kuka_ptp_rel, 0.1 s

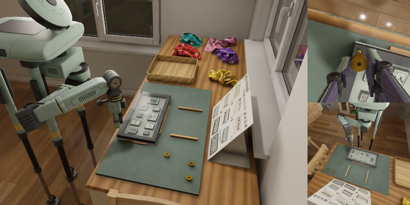R joints 97 98 -64 138 -65 101 -150, 487 -128 117, 0 0 -100, -27 96 0, 23. Torso joints 618. Base. Camera 909 -988 922, -22 78 -59, 97 26 -2

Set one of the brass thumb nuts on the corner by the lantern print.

GRIP(13.6)
